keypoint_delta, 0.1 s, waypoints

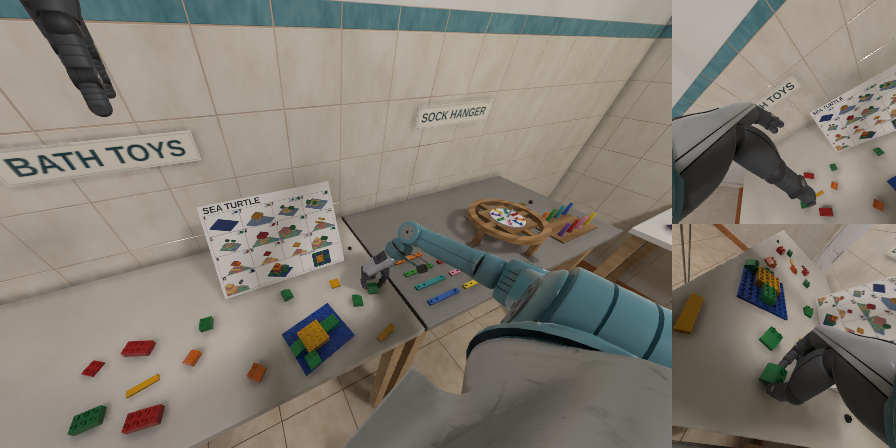R 120 612 456, 0 100 0, -99 0 -13, 14, tips 15 26 124, 16 67 125, 7 43 68. L -246 37 266, 0 100 0, 63 0 -77, 96, tips 15 12 123, 21 -106 124, 4 -106 125. Base. Camera 635, 0 62 79, 100 0 0

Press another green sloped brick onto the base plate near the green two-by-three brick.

R497482495487501499513501503t501513496i502486496m500500497 L501500500499500499499500499 B500500500
